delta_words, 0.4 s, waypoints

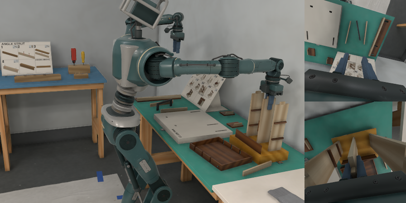R 584 508 1478, 0 100 0, 35 0 -94, 9. L 167 350 2066, 0 100 0, -35 0 94, 36. Base. Camera 744, 1 32 95, 100 -3 0

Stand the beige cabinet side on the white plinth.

R left 6 up 59 ccw 1 close 9 L right 0 tipaway 0 B500500500
